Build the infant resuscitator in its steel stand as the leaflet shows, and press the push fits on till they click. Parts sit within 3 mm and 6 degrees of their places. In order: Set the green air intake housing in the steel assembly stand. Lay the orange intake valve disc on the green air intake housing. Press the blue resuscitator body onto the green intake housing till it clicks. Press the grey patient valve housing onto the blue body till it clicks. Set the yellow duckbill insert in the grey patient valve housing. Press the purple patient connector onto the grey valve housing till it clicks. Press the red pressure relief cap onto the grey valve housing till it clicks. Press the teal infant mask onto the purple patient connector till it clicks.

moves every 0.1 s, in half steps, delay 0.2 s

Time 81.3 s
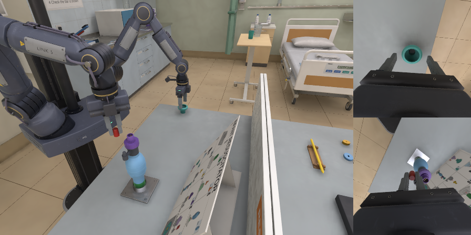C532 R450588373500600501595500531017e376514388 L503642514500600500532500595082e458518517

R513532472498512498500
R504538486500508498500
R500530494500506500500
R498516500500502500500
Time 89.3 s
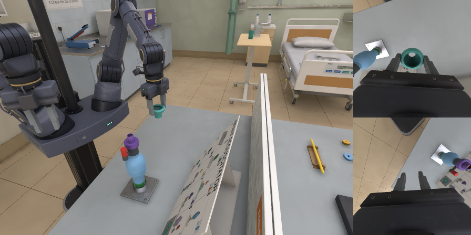C532 R407576363500600500595500531034e337505397 L474599423500600500563499578061e442510488

L470456407500510500500
L470456407498510500500
L470456409498510500500
L470456409500510500500
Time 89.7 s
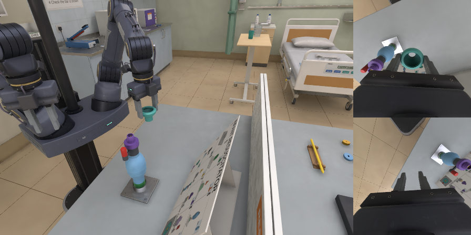C532 R407577363500600500595500531034e337505397 L468590403500600500569499573061e441513474

L472458411500508500500
L473464420498508500500
L477472432498506500500
R498498504 L481488446500504500500
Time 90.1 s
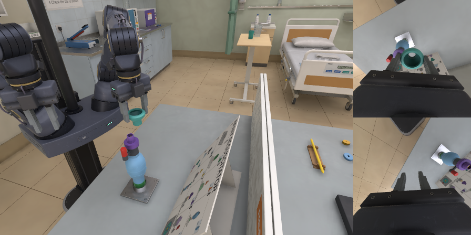C532 R407577363500600500595500531034e337505397 L462582384500600501573500568061e439521459

L487504462500504500500
L494514480
L498514496
L500510502
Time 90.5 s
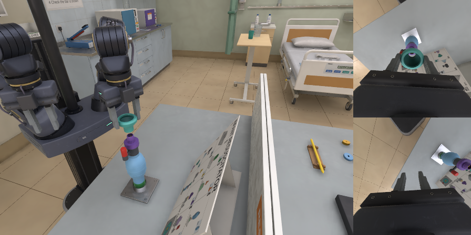C532 R407577363500600500595500531034e337505397 L459581375500600501575499566061e437527450

hold
hold
hold
hold
L500498504
